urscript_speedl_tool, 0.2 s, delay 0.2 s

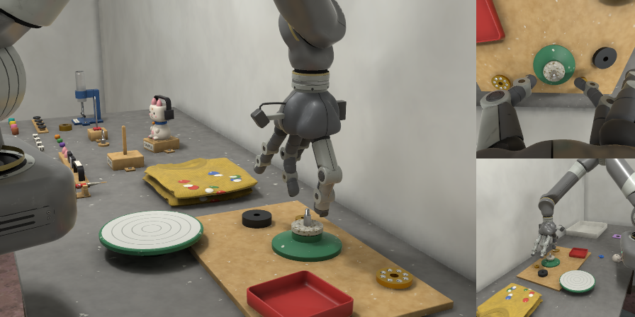R 112 343 975, -1 100 1, -39 -1 92, 73, tips 0 -49 176, 30 124 157, 0 47 178, -30 124 157. Camera 453, 0 28 96, 100 1 0

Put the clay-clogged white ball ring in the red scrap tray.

speedl(in_tool([0.000, 0.000, 0.000, 0.00, 0.00, 0.00]), a=5)
rq_move(131)
set_thumb([0.000, 0.000, 0.000])
set_index([0.000, 0.000, 0.000])
set_middle([0.000, 0.000, 0.000])
set_ring([0.000, 0.000, 0.000])
